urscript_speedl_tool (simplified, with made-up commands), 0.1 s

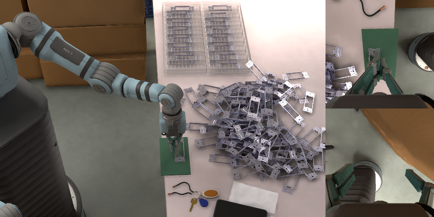R -422 1429 702, 0 100 0, -67 0 -74, 120. L 27 1378 1073, 5 99 -10, -100 5 -3, 0. Camera 1420, -1 74 67, 100 1 0

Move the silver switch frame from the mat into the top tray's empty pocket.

right: speedl(in_tool([0.000, 0.000, 0.000, 0.00, 0.00, 0.00]), a=5)
right: rq_move(0)
left: speedl(in_tool([-0.065, -0.046, 0.002, 0.00, 0.00, 0.00]), a=5)
left: rq_move(255)
